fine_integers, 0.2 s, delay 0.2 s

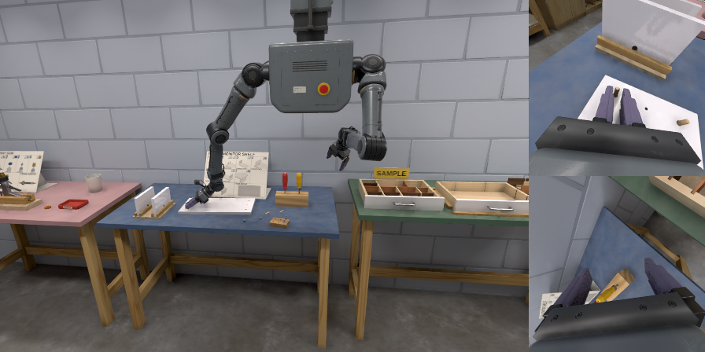R 313 -131 263, 50 22 -84, -55 -66 -50, 94. L 147 697 36, -31 78 -54, 93 36 0, 16. Base. Camera -1364 -53 748, 93 18 -32, 18 -98 -4
31276,-13077,26282,-24862,9946,-5581,9400,14694,69730,3626,-12549,-18370,-6843,1635,0,0,0

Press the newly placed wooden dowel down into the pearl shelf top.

31270,-13103,26292,-24864,9949,-5578,9400,14101,69930,5896,-13049,-19147,-6375,1635,1,-2,-3
